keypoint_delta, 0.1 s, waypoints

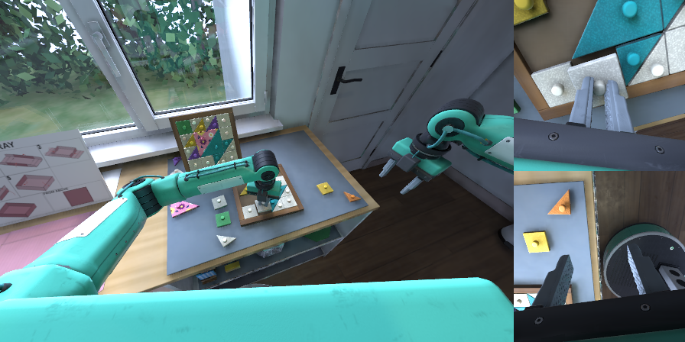R 414 409 316, 0 100 -1, 43 -1 -90, 60. L 25 575 342, 0 100 0, 98 0 -22, 13. Base. Head -2 49. Camera 1402, 0 75 66, 100 0 0

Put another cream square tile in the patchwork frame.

R500500500502501500501501500 L500500500496501501506501499 B500500499 E495500
